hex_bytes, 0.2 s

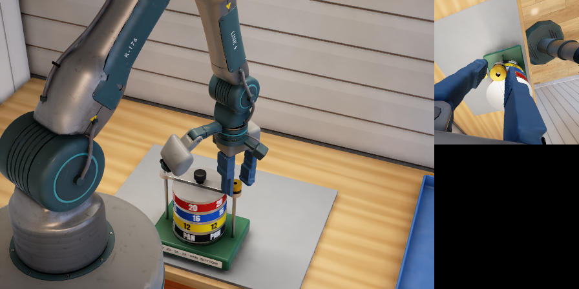R 47 997 1189, -1 100 0, -81 -1 -59, 37. Base. Camera 1203, 1 60 80, 100 -2 0

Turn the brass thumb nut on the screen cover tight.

8587ED7FC7FD7FE262954800800800
